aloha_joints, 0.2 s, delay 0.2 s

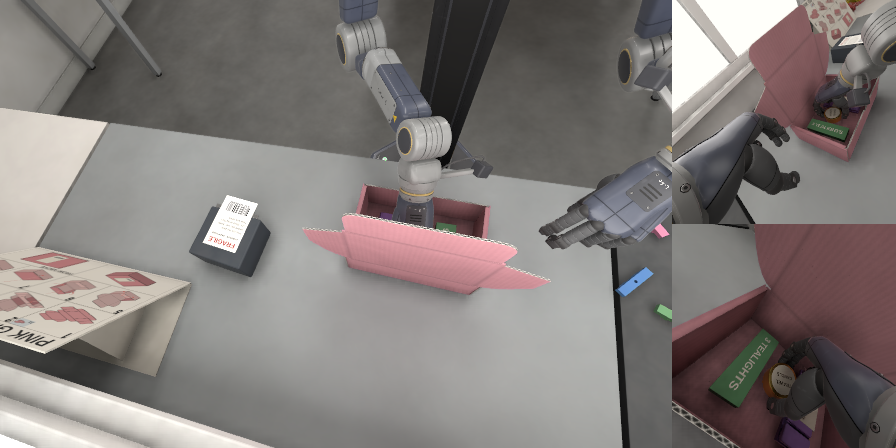R joints -17 12 -18 83 -14 -62 29, 481 -2 21, 0 0 -100, 99 16 0, 52, tips 16 11 125, 24 79 125, 7 79 125, -10 43 56, -22 41 51. L joints 67 24 -57 109 53 -87 -23, 442 201 177, -3 -20 -98, -84 54 -9, 48, tips 15 -15 125, 24 -78 125, 6 -78 125, -10 -40 66, -22 -39 59. Torso joints 659. Base. Camera 713 -28 682, -34 -21 -92, -28 95 -11
[1.177, 0.426, -1.000, 1.895, 0.920, -1.520, -0.399, 0.50, 0.015, -0.015, 0.125, 0.024, -0.078, 0.125, 0.006, -0.078, 0.125, -0.010, -0.040, 0.066, -0.022, -0.039, 0.059, -0.290, 0.213, -0.312, 1.455, -0.239, -1.078, 0.508, 0.55, 0.016, 0.011, 0.125, 0.024, 0.079, 0.125, 0.007, 0.079, 0.125, -0.010, 0.043, 0.056, -0.022, 0.041, 0.051, 0.659, 0.000, 0.000, 0.000]

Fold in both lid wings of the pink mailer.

[1.177, 0.425, -1.000, 1.895, 0.920, -1.520, -0.400, 0.50, 0.015, -0.015, 0.125, 0.024, -0.078, 0.126, 0.007, -0.078, 0.125, -0.010, -0.041, 0.066, -0.021, -0.039, 0.059, -0.289, 0.213, -0.312, 1.456, -0.239, -1.078, 0.508, 0.60, 0.016, 0.010, 0.125, 0.024, 0.083, 0.125, 0.007, 0.082, 0.125, -0.010, 0.042, 0.061, -0.021, 0.040, 0.058, 0.659, 0.000, 0.000, 0.000]
